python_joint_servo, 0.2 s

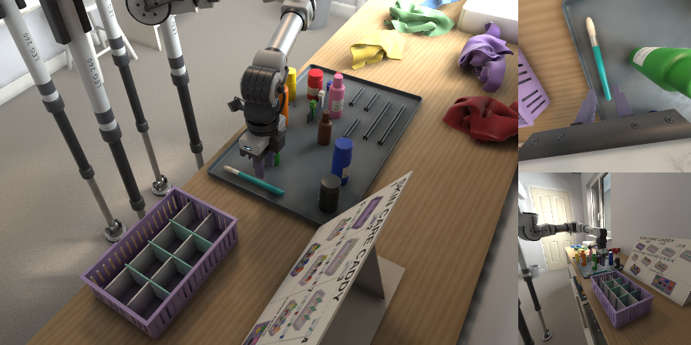R joints -36 96 97 115 87 82 102, 657 -159 853, -1 0 -100, 1 100 0, 30. Torso joints 614. Base. Camera 1036 -719 1554, -40 56 -73, 84 54 -5
arm.servo_j([-0.627, 1.675, 1.686, 2.001, 1.518, 1.427, 1.787])
arm.gripper.move(0.030)
torso.move(0.614)
base.move(0.000, 0.000, 0.000)

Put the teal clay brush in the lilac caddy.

arm.servo_j([-0.616, 1.638, 1.747, 1.996, 1.584, 1.386, 1.775])
